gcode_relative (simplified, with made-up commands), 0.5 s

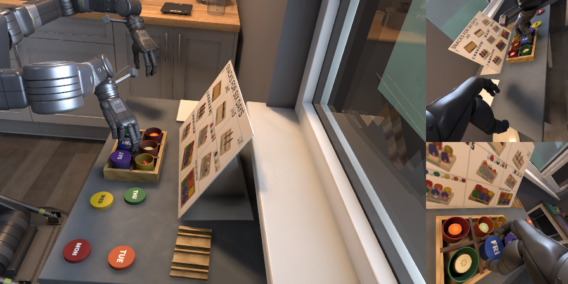R 470 -40 60, 0 -1 -100, 66 -75 1, 50, tips 16 13 124, 23 79 126, 6 78 125, -10 43 56, -22 42 51. L 480 312 143, 0 0 -100, -64 77 -1, 64, tips 15 -7 124, 24 -86 125, 6 -86 125, -10 -40 66, -21 -39 59. Base. Camera 631 -865 641, 9 82 -56, 100 -5 8

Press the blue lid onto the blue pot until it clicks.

T1 G91 G1 X-3.5 Y3.4 Z1.2 A-0.2 B0.1 C-5.1 S35.4
T2 G91 G1 X0.0 Y0.0 Z0.0 A0.0 B0.0 C0.0 S64.4
